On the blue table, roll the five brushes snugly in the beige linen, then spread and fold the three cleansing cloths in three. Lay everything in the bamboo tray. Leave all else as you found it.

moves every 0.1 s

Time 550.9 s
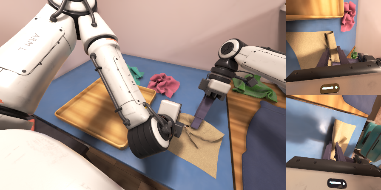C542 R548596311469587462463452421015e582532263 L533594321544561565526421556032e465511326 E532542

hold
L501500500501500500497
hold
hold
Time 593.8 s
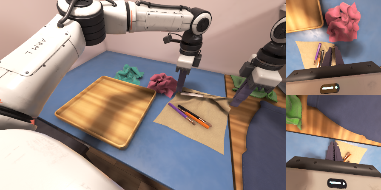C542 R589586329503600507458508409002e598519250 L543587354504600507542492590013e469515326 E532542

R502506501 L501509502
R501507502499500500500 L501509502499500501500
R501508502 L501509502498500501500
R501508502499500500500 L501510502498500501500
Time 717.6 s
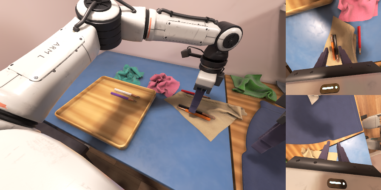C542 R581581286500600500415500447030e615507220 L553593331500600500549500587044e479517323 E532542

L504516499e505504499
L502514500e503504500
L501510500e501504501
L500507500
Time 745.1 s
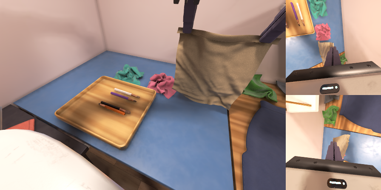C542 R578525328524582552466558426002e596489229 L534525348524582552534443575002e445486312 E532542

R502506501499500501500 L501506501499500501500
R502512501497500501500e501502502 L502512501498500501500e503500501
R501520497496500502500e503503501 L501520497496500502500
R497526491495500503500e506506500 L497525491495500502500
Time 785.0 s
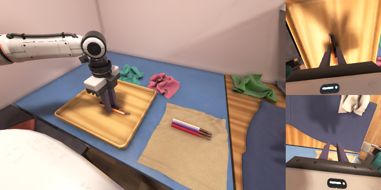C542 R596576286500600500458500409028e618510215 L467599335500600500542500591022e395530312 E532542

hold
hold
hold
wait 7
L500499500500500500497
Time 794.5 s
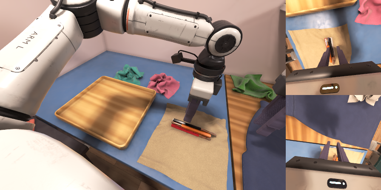C542 R588582301500600499458500409028e613511228 L542589318500600500542500591029e468510324 E532542

R479517533e481505533 L490499529
R478518532e480508532 L490503531
R478518529e480510530 L491506531
R479516526e481510526 L492508529
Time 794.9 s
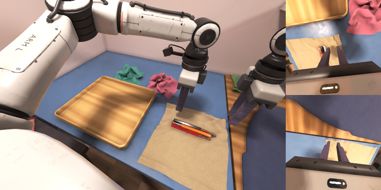C542 R578589314500600499458499409028e604515242 L537590331500600500542500591029e464513327 E532542

R484512520e485508519 L493507523
R489509513e490506512 L495506515
R495504506 L498502508
R498501502
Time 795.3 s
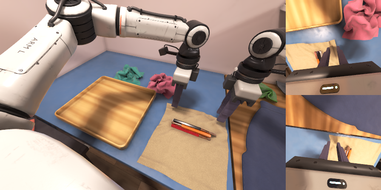C542 R574593319500600500458500409028e599518248 L536592337500600500542500591029e462515328 E532542

hold
R500500500
L500501500
R500503500 L500503500
R500506500 L500505500
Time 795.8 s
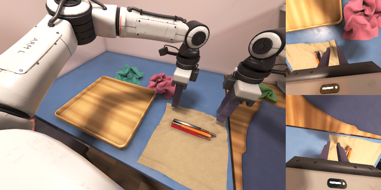C542 R574593319500600500458500409028e599518248 L536593337500600500542500591029e462515328 E532542

R501509500 L500509500
R501511500 L500512500
R500513500 L500513500
R499513500 L500513500
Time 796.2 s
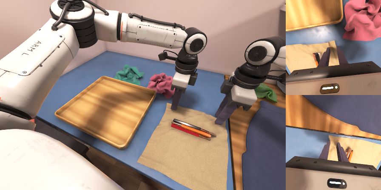C542 R574598319500600500458500409028e599520249 L536598337500600500542500591029e462518329 E532542

R500510500 L500510499
R500506500 L500507499500500500497
R500503500 L500503500500500500496
L500501500500500500509
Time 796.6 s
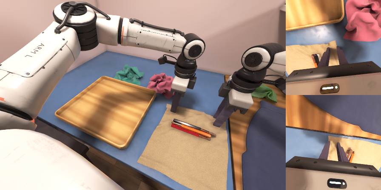C542 R574601319500600500458500409029e599522249 L536601337500600500542500591029e463519329 E532542

hold
hold
hold
hold
hold
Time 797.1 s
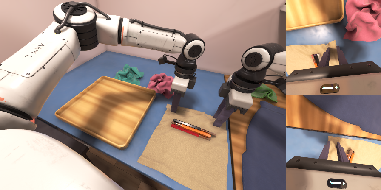C542 R574601319500600500458500409028e599522249 L536601337500600500542500591028e463519329 E532542

R500502499500500500497 L499501500500500500497
R499502498500500500495 L499501499500500500495
R498501497 L499501497
R498502496 L498501496
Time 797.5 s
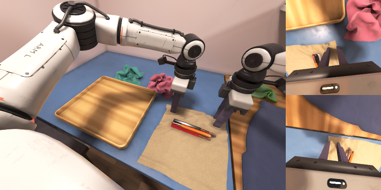C542 R574601318500600500458501409026e600522249 L535601336500600500542500591023e462519329 E532542

R498502495 L498501496
R498502496499500500495 L498501496500500500495
R499502497
R499502497500500501495 L499501498499500500495
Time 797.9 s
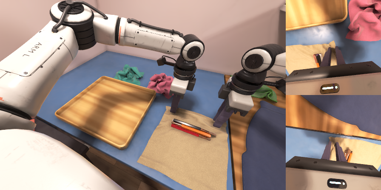C542 R573601317500600500458500409013e600521248 L535601335500600500542500591013e461519329 E532542

hold
R500501499500500500496 L500501500500500500496
L500501500
R500502500499500500497 L500501500500500500497
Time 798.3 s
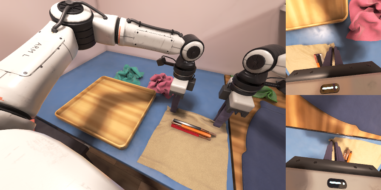C542 R573601317500600501458501409007e601521248 L535601335500600500542500591005e461519329 E532542

Re497496501
hold
hold
R500501499500500500497 L500502500500500501497
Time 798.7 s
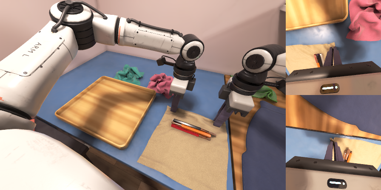C542 R573601317500600500458500409002e600520248 L535600335500600500542500591002e461519329 E532542

R500501500500500500505
R501502500500500500505
hold
hold
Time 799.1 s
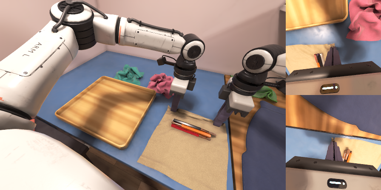C542 R573601317500600501458500409002e601520248 L535600335500600500542500591002e461519329 E532542

L500503501500500500505
hold
hold
hold
hold
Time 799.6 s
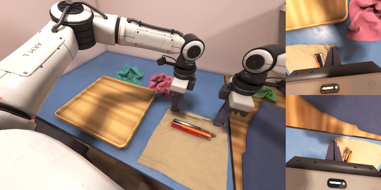C542 R573601317500600501458500409002e601520248 L535600335500600500542500591002e461519329 E532542

hold
hold
R500499499501500499500 L499500499501500500500
R500497498502500499500 L499497498503500499500
R499493497504500498500 L499493498505500498500
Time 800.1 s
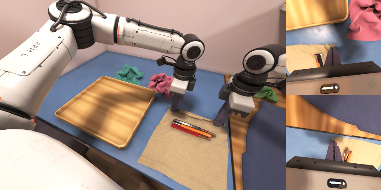C542 R573600316501600502458502409002e601519247 L534600334501600502542498591002e460518329 E532542

R498489496507500497500 L498490497507500497500e492486497
R498488494508500496500 L497489495508500496500e490484496
R497488493509500496500 L497488493509500496500
R497489493509500496500 L496489493509500496500
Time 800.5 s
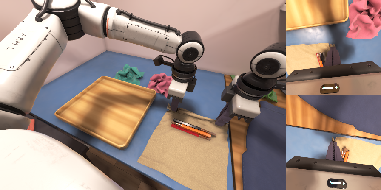C542 R572595314506599514458516410002e605513240 L533595332507599514542484590002e456512327 E532542

R497489492509500496500 L496490493509500496500
R496491492509500495500 L496491492510500496500
R496492491510500495500 L495492491510500496500
R495494490510500496500 L495494490509500496500
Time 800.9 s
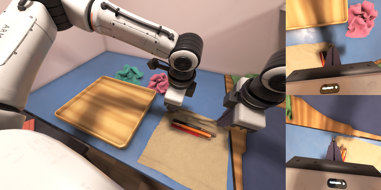C542 R570591310513595529460532414002e607508234 L532591328513595529540468586002e452506326 E532542

R495495489509500496500 L495495489509500496500
R495497489509500495500 L495496489509500496500
R495498489509500495500 L494498489509500495500
R496500489509500495500 L494500489510500495500e507490494
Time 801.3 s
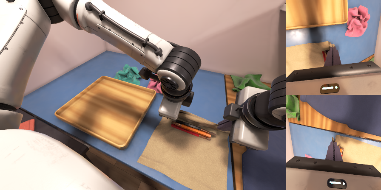C542 R568589305520588543463547420002e608505230 L529589323520588542537453580002e452503324 E532542

R496502489509500495500 L495502490510500496500
R496504489509500496500 L496504490510499497500
R496505490509500496500e496499504 L495506491509499497500
R497506492509500496500 L495506492509500496500
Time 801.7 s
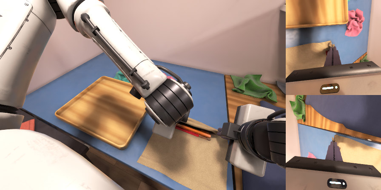C542 R566591301525580555467561428002e607504230 L527591319525580555533439572002e459500322 E532542

R497506493508500496500 L496506493508500496500
R498505495506500497500 L498505495506500497500
R499504497504500498500 L499503497504500498500
hold
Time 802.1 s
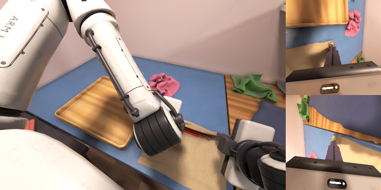C542 R565593298528572563470569434002e606506233 L526593316529572563530431566002e466501321 E532542

hold
R500500500
L500500500
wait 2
R500500500500500499514 L500500500501500500514
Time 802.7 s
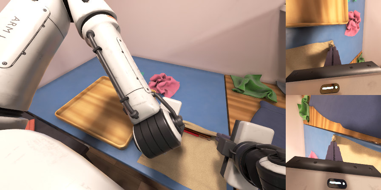C542 R565593298529572563470569434002e606506234 L526593316529572563530431566002e466501321 E532542

hold
L499501500500500500500
hold
L500500500
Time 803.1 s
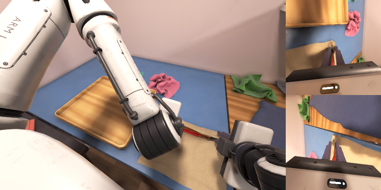C542 R565593298529572563470569434016e606506234 L526593316529572563530431565016e466502321 E532542

hold
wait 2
R499500498500500501500 L499500498499500501500
R498500496498500501500 L498500496498500501500
R497499493496500502500 L497499494497500501500
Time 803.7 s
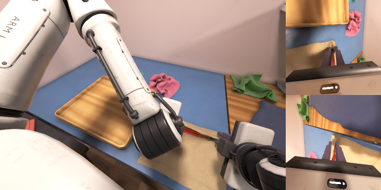C542 R564593297529573562470568434016e606506234 L526593315529573562531432566016e466501321 E532542

R496499491495500503503 L495499491495500502503
R495498487493500503500 L494498487492500504500
R493497485491500504505 L492497485491500505505
R491496483489501505500 L490496484489500505500e483493499
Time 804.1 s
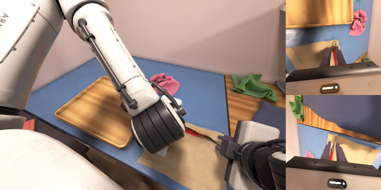C542 R562592292525581554467559427021e607503230 L523592310525581554534441573021e462500321 E532542

R490496481488501506500 L489496482488500506500e481495500
R489497479486500506500e501492490 L487496480487500506500e481499502
R489497478486500506505 L486496480486500506505
R488497479486500507500 L486497479485500507500
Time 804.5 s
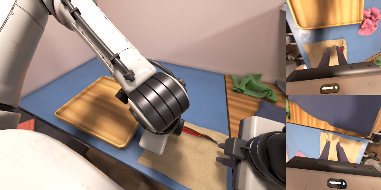C542 R557590283517591537461541417026e607500226 L517590302517591537538459583026e453499321 E532542

R488498478485500507500 L486499479485500507500
R489501477485500507500 L486501479486500507500
R488503476486500506500 L485503478486500507500
R488506477487500506500 L485506478487500506500
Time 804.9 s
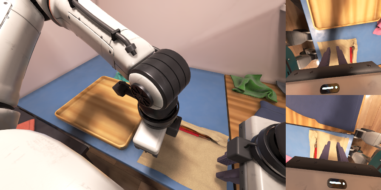C542 R552590273507599516458517411026e609502226 L511590292507599515542483589026e448502324 E532542

R488509478488500506503e501506505 L486508479488500506503e496509505
R490509483490500505500 L489508483490500505500e498507504
R494506488493500503500 L493506489493500503500
R497503494 L496504494
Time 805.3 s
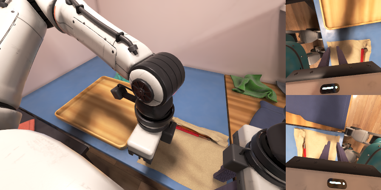C542 R548594265500600501458501409026e609505228 L506593285500600501542499591029e446506326 E532542

R499501498499500500503
R500500499500500500503
R500500500
hold
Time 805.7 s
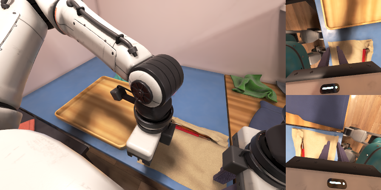C542 R548594265500600500458500409029e609505228 L506594284500600500542500591029e447506326 E532542

hold
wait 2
R500503500 L500502500
R500505500 L500505500
R500508500 L499508500
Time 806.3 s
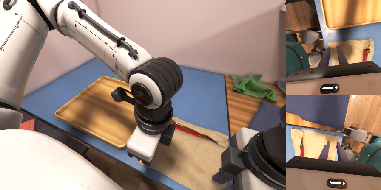C542 R547595265500600500458500409029e609505228 L506595284500600500542500591029e447507326 E532542

R500510500 L499510500
R500511500 L500511500
R500510500 L500511500
R500508500 L500509500
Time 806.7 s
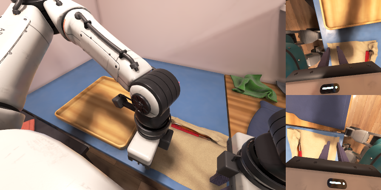C542 R547600265500600500458500409029e609507230 L506600284500600500542500591029e448509327 E532542

R500506500 L500506500
hold
R501502500500500500497 L500501500500500500497
R501502500500500500496 L500501500500500500496
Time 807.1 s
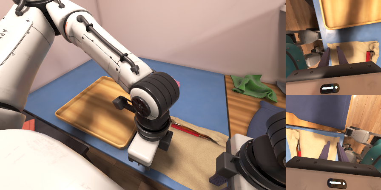C542 R548601265500600500458500409029e610508230 L506601284500600500542500591029e449510327 E532542

R500502500500500500509 L500501500500500500509
hold
hold
hold
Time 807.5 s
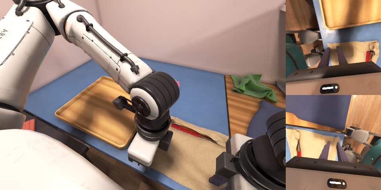C542 R547601265500600500458500409028e610508231 L506601284500600500542500591028e449510327 E532542

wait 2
R501502501500500500497 L500501501500500500497
R501502502500500500495 L501501502500500500495
R502502503 L502501503
R503502503 L502501504
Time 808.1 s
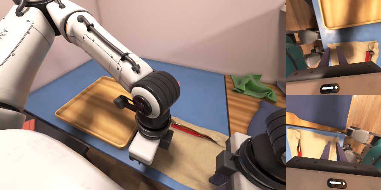C542 R548601266500600500458500409023e610508231 L506601285500600500542500591024e449510327 E532542

R503502504500500500495 L502501505
R503502504 L502501505500499500495
R502502504500500500495 L502501504
L501501503500500500495
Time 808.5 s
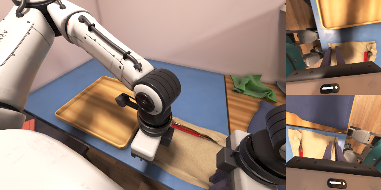C542 R549601267499600500458500409014e610509231 L507601286500600500542500591013e448510328 E532542

R501502501500500499496
L500501501500500500496
R501502501500500500497
L500501501500500500497
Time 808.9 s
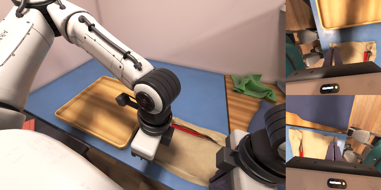C542 R549601267500600500458500409004e610509231 L507601286500600500542500591002e448510328 E532542

R501502500500500500497
L500501501500500500497
hold
hold
L500501500501500500505
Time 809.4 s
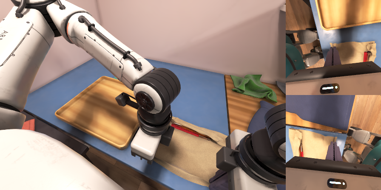C542 R549601267500600500458500409002e610509231 L507601287500600500542500591002e448511328 E532542

R501502500500500500505
hold
hold
hold
hold
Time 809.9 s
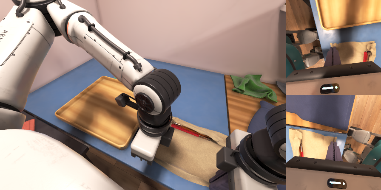C542 R549601267500600500458500409002e610509231 L507601286500600500542499591002e448510328 E532542

R501497502 L501497503
R503492505 L502492505
R504485507e499492495 L504485507499500500500
R504480508 L505480508
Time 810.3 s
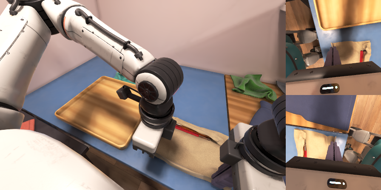C542 R550596269500600500458500409002e610507229 L508596289500600499542500591002e446509327 E532542

R505476510499500500500 L505476510499500501500e494490495
R506475511 L506475511
R507475512499500501500 L507476512
R508477514 L508477514499500501500
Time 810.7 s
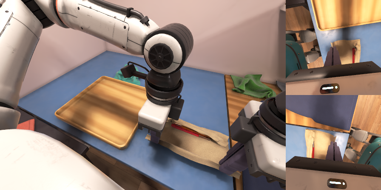C542 R553585274499600498458498409002e610505227 L511585294499600498542502591002e444506325 E532542

R509479516499500500500 L509478516
R510480518498500500500 L510480518499500501500
R511482519e494495504 L511482519
R511485520499500500500e494495505 L512485520499500500500
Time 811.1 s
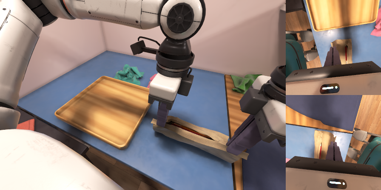C542 R557576282498600496458496409002e608503228 L515576302498600496542504591002e444505325 E532542

R512488522e495499508 L512488522499500500500
R512491524499500500500e495502510 L512491524499500500500
R513494524499500501500e494503512 L513494524499500501500
R513497524e493504513 L513497524
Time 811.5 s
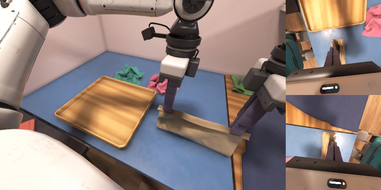C542 R563573293497600494459493409002e605504233 L521572312497600494542507591002e448506325 E532542

R514500525499500500500e493506514 L513501525500500500500
R514503525e492507515 L513504525499500500500
R513507525499500500500e492508515 L513507524
R512510524 L513509524499500500500
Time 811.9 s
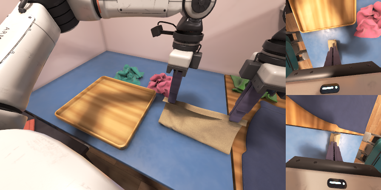C542 R569574304497600492459491409002e602507240 L527574323496600492542509590002e453508326 E532542

R511513522500501500500 L512512523
R511515520499501501500 L510515520500500501500
R509516517 L509516517499500501500e512506500
R507516514 L508516514e510507501
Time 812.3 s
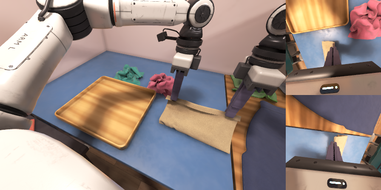C542 R573581312495599490458489410002e598513246 L531581332495599490542511590002e459512327 E532542

R505515511500500500500 L505515511e506509502
R503514509499500500500 L504514508500500500500e505509502
R503514506499500500500 L503514506499500500500e505508502
R502513505 L502514504499500500500
